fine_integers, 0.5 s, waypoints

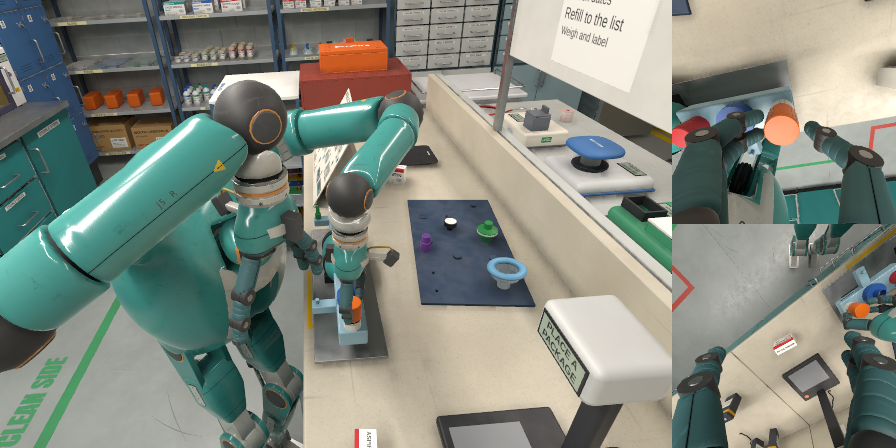R 383 -214 325, 0 0 -100, 0 100 0, 126, tips 0 -75 146, 12 74 147, -12 74 147. L 377 -20 140, -2 -1 -100, 34 -94 0, 44, tips 0 31 145, 12 -30 146, -12 -30 146. Base. Camera 671 -517 694, -45 71 -54, 86 51 -5
38339,-21391,32531,-10,-31392,18,12610,0,-7489,14558,1152,7363,14674,-1151,7364,14674,37697,-1980,14008,30909,5492,-277,4413,0,3135,14539,1152,-2970,14606,-1151,-3006,14635,0,0,0

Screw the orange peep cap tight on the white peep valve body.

38365,-21380,32511,-11,-31388,17,12610,0,-7487,14560,1151,7360,14675,-1152,7360,14675,37828,-1885,14014,23281,20988,-195,4443,0,3165,14533,1152,-2981,14599,-1152,-3016,14628,3,1,0
